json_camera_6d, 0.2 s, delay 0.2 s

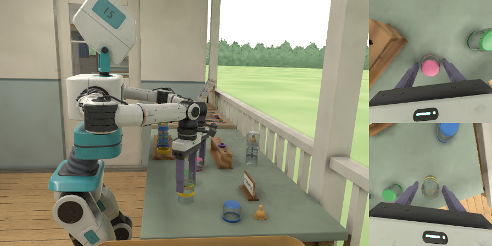R 6 212 1018, -2 98 22, -46 18 -87, 80. L 56 191 1337, -2 98 21, -54 17 -83, 81. Base. Camera 493, 2 -98 -21
{"right": {"position": [0.006, 0.212, 1.018], "rotation": [0.890, 0.120, -0.440, -0.456, 0.181, -0.872], "gripper": 0.080}, "left": {"position": [0.056, 0.191, 1.337], "rotation": [0.843, 0.135, -0.520, -0.537, 0.168, -0.827], "gripper": 0.081}, "base": [0.000, 0.000, 0.000]}

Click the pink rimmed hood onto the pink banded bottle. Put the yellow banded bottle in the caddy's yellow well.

{"right": {"position": [0.006, 0.212, 1.019], "rotation": [0.890, 0.119, -0.440, -0.456, 0.181, -0.871], "gripper": 0.032}, "left": {"position": [0.056, 0.191, 1.338], "rotation": [0.843, 0.134, -0.521, -0.537, 0.165, -0.827], "gripper": 0.039}, "base": [0.000, 0.000, 0.000]}
